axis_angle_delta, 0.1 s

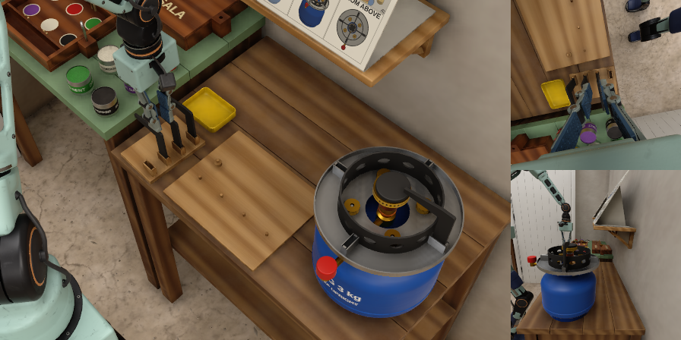R 432 240 161, 0 -3 -100, -100 -7 0, 19. Camera -5 -518 1214, 38 43 -82, 73 -68 -2

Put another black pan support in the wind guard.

position: -0.3 1.2 -1.6; rotation: 0.16 -0.06 -0.98 4.1
